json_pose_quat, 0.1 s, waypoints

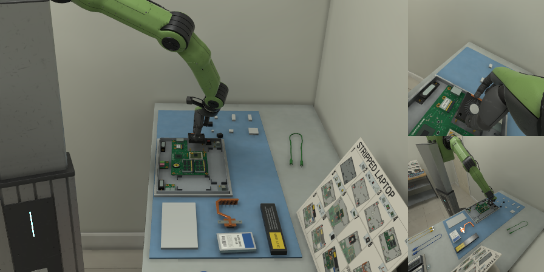R 88 -583 68, 0 21 -98, 96 -28 -6, 25, tips 15 20 124, 16 75 125, 6 44 63, -10 42 56. Base. Camera -1420 -9 978, 81 -32 -49, -35 -93 4
{"arm": {"position": [0.088, -0.583, 0.068], "rotation": [0.084, -0.797, -0.595, -0.063], "gripper": 0.025, "thumb": [0.015, 0.020, 0.124], "index": [0.016, 0.075, 0.125], "middle": [0.006, 0.044, 0.063], "ring": [-0.010, 0.042, 0.056]}, "base": [0.000, 0.000, 0.000]}

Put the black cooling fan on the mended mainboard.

{"arm": {"position": [0.088, -0.584, 0.066], "rotation": [0.085, -0.800, -0.591, -0.061], "gripper": 0.010, "thumb": [0.016, 0.031, 0.122], "index": [0.017, 0.065, 0.123], "ring": [-0.010, 0.041, 0.057]}}
